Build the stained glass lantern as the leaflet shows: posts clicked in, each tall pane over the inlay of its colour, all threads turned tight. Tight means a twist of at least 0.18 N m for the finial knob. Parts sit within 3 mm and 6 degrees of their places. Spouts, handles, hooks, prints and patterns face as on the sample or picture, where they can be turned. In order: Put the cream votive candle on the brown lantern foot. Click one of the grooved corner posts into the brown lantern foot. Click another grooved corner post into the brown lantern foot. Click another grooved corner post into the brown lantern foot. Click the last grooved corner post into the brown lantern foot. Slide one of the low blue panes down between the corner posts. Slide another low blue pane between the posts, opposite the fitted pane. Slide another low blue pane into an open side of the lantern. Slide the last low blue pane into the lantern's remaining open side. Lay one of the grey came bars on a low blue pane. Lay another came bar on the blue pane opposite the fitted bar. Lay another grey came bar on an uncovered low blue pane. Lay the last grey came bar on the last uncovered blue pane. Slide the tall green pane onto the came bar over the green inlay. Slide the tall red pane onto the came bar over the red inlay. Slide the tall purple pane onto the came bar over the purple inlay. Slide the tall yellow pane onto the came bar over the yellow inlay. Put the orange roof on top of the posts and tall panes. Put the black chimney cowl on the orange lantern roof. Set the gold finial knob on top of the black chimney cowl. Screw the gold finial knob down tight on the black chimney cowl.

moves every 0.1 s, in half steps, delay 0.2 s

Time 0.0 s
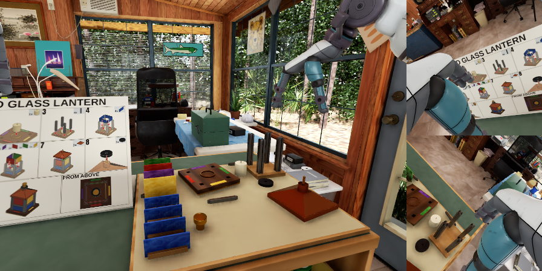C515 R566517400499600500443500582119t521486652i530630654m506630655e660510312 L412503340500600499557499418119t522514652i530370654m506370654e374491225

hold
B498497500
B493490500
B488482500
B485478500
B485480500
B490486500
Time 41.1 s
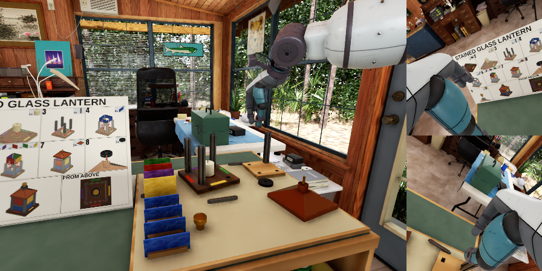C515 R545533423498600505481495598014t521534653i523582655m509554593e645476327 L409491314500600499557499418119t522514652i530370654m506370654e378491202

R516514505
R503504501
hold
hold
R500518500
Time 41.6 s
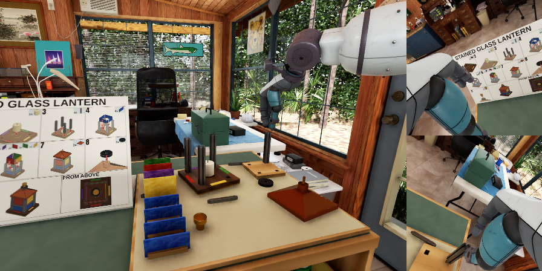C515 R555536426499600504484496599014t521534653i523582655m509554593e651480325 L409491314500600499557499418119t522514652i530370654m506370654e378491202

R501538502t500501500
R501550502t500504500i500496500
R500550500
R499540498t500504500
R500526500t500504500i500496500
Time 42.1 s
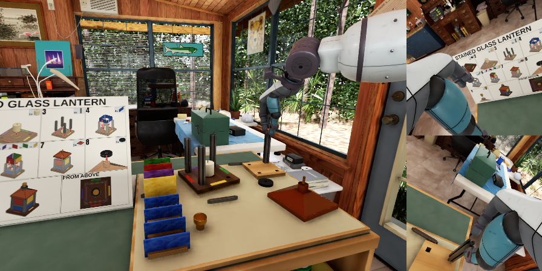C515 R555542426499600504484496599012t521535653i523582655m509554593e651482326 L409491314500600499557499418119t522514652i530370654m506370654e378491202

R500514500i500496500
Rt500504500
Rt500504500i501496500
Rt500499500i500498500
R500496500t501503499i501495499m500500499
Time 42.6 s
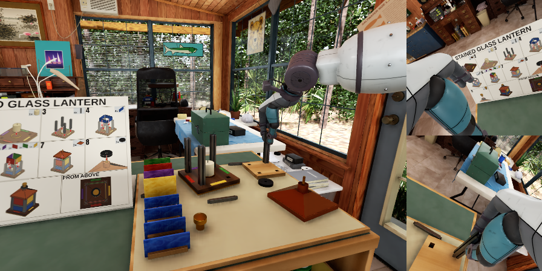C515 R555549426499600504485496599004t521541653i524576655m509554593e651484327 L409491314500600499557499418119t522514652i530370654m506370654e378491202

R500482500t501509497i501491497m500499496
R496466497t501514496i502488496
R483460484500498500500m500500496
R464464469500494500500t501514496i502488496m500500496
R446478454500490500500m500500496
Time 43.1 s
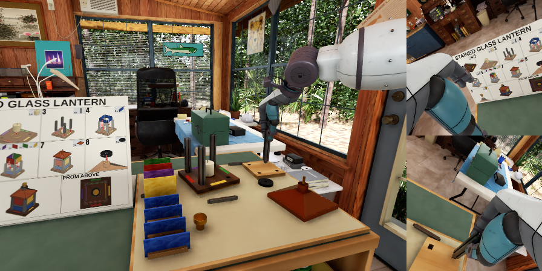C515 R555545426499600504484496599001t522542653i524573654m509554590e651483326 L409491315500600499557499418119t522514652i530370654m506370654e378491202

R434492442500488500500m500500496
R427498439500486500500t502513496m500500496
R427498439498486501500
R429498438498486501500m500500496e476484510
R429498438498486501500
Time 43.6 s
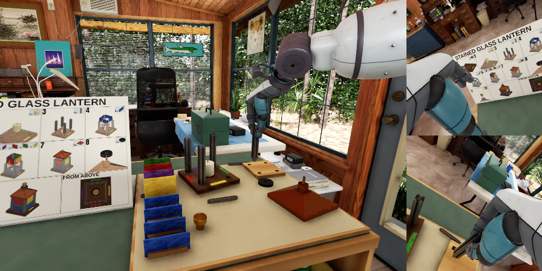C515 R540540413499600505475495597001t521543653i524573654m509554584e647477326 L409491314500600499557499418119t522514652i530370654m506370654e378491202

R434500442500488500500
R439502448500490500500m500501498
R455512462498492501500
R475518477498494501500
R491514491
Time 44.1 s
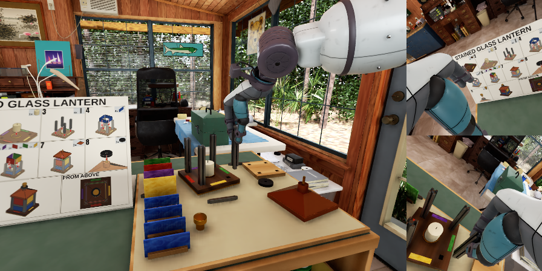C515 R522540397499600505464495593001t521543653i524573654m509554580e639470329 L409491314500600499557499418119t522514652i530370654m506370654e378490202

hold
R500500500
hold
hold
hold
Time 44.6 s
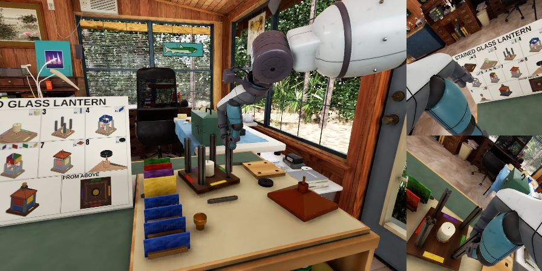C515 R518542394498600504462496592001t521543653i524573654m509555579e637470330 L409491315500600499557499418119t522514652i530370654m506370654e378490202

R502502499501500502500
R503504496503500501500
R503504496
R500504500
R500506500
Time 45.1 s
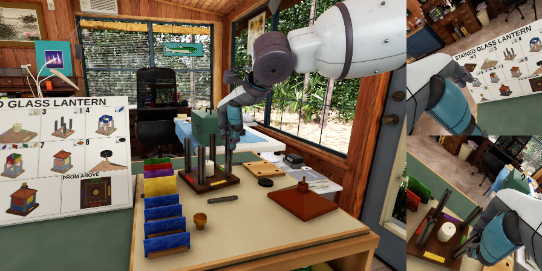C515 R518543394498600504462495592001t521543653i524573654m509555579e638470330 L409491314500600499557499418119t522514652i530370654m506370654e378490202

R500508500
R500510500
R500508500
R500504500
hold
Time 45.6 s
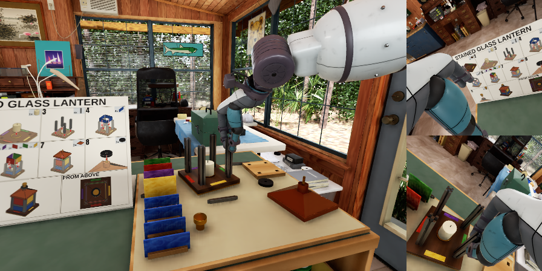C515 R518545394498600505462495592001t521543653i524573654m509555579e638471330 L409491314500600499557499418119t522514652i530370654m506370654e378490202

hold
R500502500500504500500t503517494i503484494
R500504500500508500500t504530488i505472488m500500501
R500506500500508500500t506540481i508462480
R499506498i507461479
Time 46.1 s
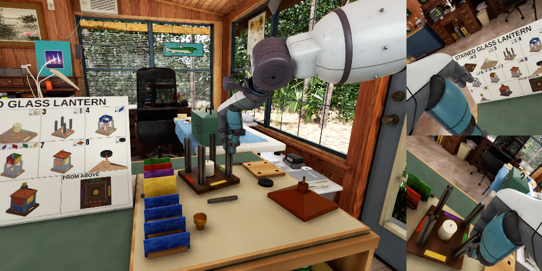C515 R519546394498600505464495593001t522543653i524573654m509555579e638471330 L409491314500600499557499418119t522514652i530370654m506370654e378490202

R499510498500500500500t507539481m500501499
R500514500
R502520499
R503526501
R501530502
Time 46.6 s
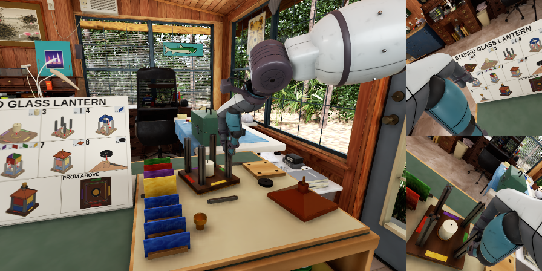C515 R518547394498600506466494594000t521545652i524573654m509556579e637471331 L409491314500600499557499418119t522514652i530370654m506370654e378490202

R501534502t506538481
hold
hold
R502522504
R502514504
R502508504
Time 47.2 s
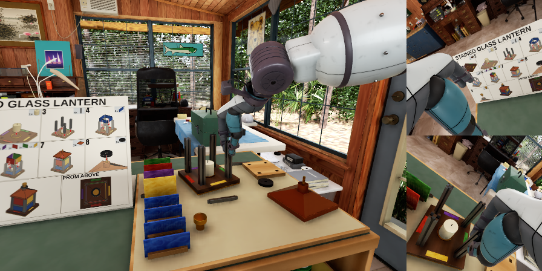C515 R518547393497600506466493594000t520545652i524573654m509556579e637471331 L409491314500600500557500418119t522514652i530370654m506370654e378491202

R503504501t505530488i506469486
R501502502t502511497i502489497
R501502502t500500499i500501500
Rt500500499
Ri500501500
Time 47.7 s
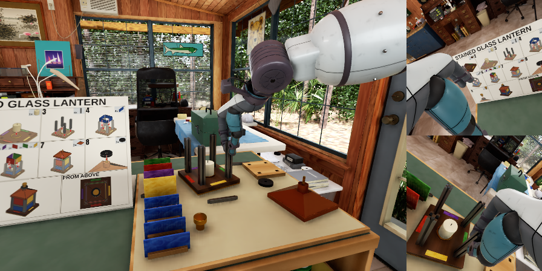C515 R518547394498600505466494594000t520544652i524573654m509556579e637471331 L409491314500600499557499418119t522514652i530370654m506370654e378491202

Rt500501500
Rt500498500i500502500
Rt500493501i499507500m500498503
Rt501491501i498509500m500499504
Rt501494501i499506500m500498509
Ri499501500m500499509
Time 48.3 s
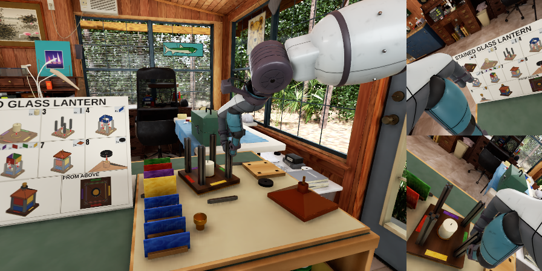C515 R519547394498600505466494594006t520540652i524577655m509556579e637471331 L409491314500600499557499418119t522514652i530370654m506370654e378490202

Rm500497506
R500496500m500499504
R500486500i500499500m500500503
R500472500
R499458498m499501502
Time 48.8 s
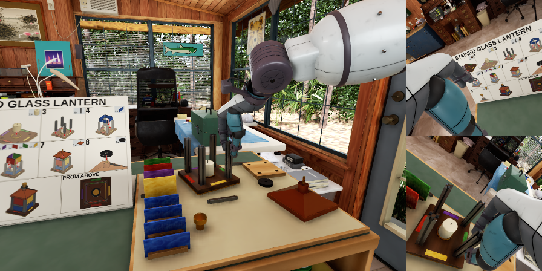C515 R519547394498600505466494594013t521534653i523582655m509552590e637471331 L409491314500600499557499418119t522514652i530370654m506370654e378490202

R500450500m499501501
R500456500
R500468500m500501501
R500484500
hold
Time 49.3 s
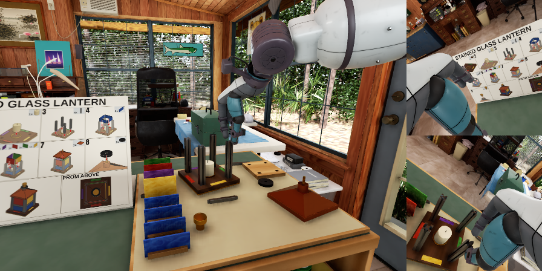C515 R519536394498600505466494594014t521534653i523582655m508553592e637467328 L409491314500600499557499418119t522514652i530370654m506370654e378490202

hold
hold
Rt501499501i500502501m500500501
Rt500489503i500514503m499502514
Rt500472502i504530502m498517540
Rt500460499i509540498m499553556
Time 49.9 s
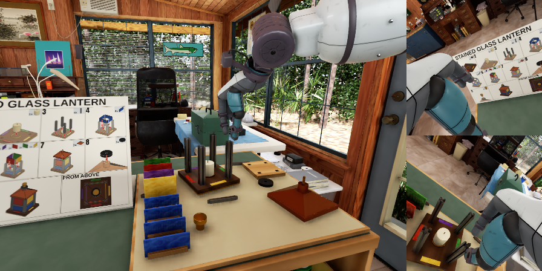C515 R519534394498600505466494594015t521533654i523584655m508554594e637466328 L409491314500600499557499418119t522514652i530370654m506370654e378490202

Rt501463496i508530497m499569546
Ri507520496m502553521
Rm502529503
Rm502513499
Ri501501500
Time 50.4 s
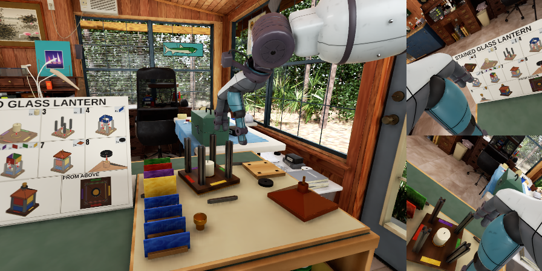C515 R519534394498600505466494594116t521488652i532628654m508621655e637466328 L409491314500600499557499418119t522514652i530370654m506370654e378490202

hold
hold
Rt500503501i500497501m500499500
R499494498t500509501i500494501m500495500
R496486493t500512501i500491501m500492500
R493484486t500513501i500490500m500490500
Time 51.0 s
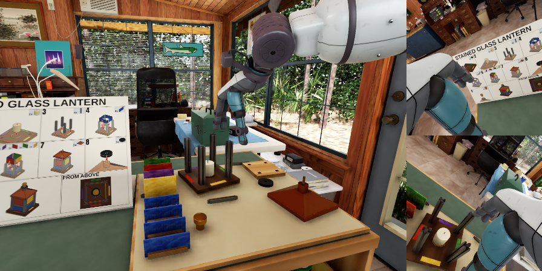C515 R519534394498600505466494594119t522486652i534630654m509630654e637466328 L409491314500600499557499418119t522514652i530370654m506370654e378490202

R489488479t500511500i500490500m500489500
R485492472500502500500t499511500i500490500m500489500
R482498466t500512500i500490500m500489500
R482502462500502500500t500512500i500489500m500489500e489492501
R481502460500502500500t500512500i500489500m500489500e489492501
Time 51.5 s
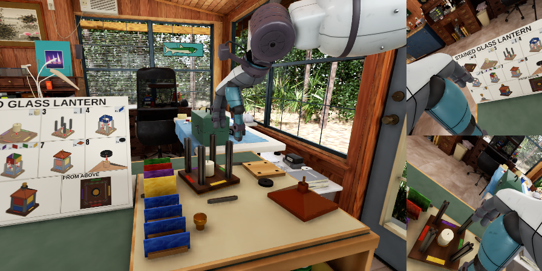C515 R516531389498600505467494594090t522505653i533614655m509616654e636464327 L409491314500600499557499418119t522514652i530370654m506370654e378490202

R481504460500502500500t500510500i500489500m500489500
R481502460500502500500t500509500i500489500m500489500
R480502458t500508500i500489500m500489500
R479502459500502500500t500508500i500489500m500489500
R480504461t500509500i500489500m500489500
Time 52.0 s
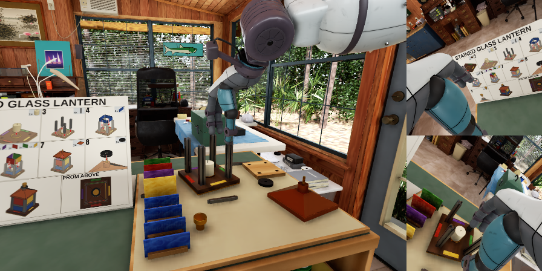C515 R511532378498600506468494595056t521521653i533597655m509599654e633460327 L409491314500600499557499418119t522514652i530370654m506370654e378491202

R481504460500502500500t500509500i500489500m500488500
R481504460t500510500i500489500m500488500
R481502460500502500500t500510500i500494500m500490500
R481502460t500503500i500495500m500496500
R480502461498502501500t500503500m500498500
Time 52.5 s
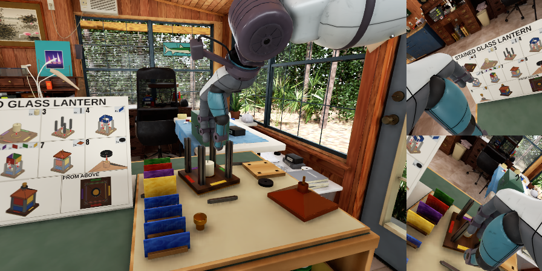C515 R506533368498600506470493595029t521532653i533582655m509583654e628455326 L409491314500600499557499418119t522514652i530370654m506370654e378491202

R480504461t500502499i500497499
R481506460500502500500t501508498i500495499m500496499
R481506460t500502500i500500499m500499500
R480506458499502498500t500504499i500499499m500498499
R480506461t499498501i500503501m500501501e470486502
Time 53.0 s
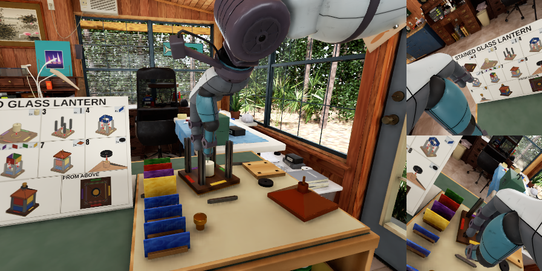C515 R500533357498600506472493596013t522541653i533574654m509575654e621450326 L409491314500600499557499418119t522514652i530370654m506370654e378491202

R480508461500502500500
R482512462
R482514462500502500500e472500512
R482516462e472516524
R481518465498502501500e470512520
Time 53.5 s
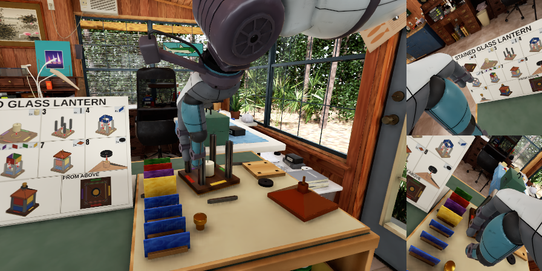C515 R495536346498600507474493596013t521541653i534575655m509575655e612445326 L409491314500600499557499418119t522514652i530370654m506370654e378491202

R482520466e467514519
R482524466500502500500e466522527
R485528467e465520523
R487532471500502500500e465522523
R488534477e467532528
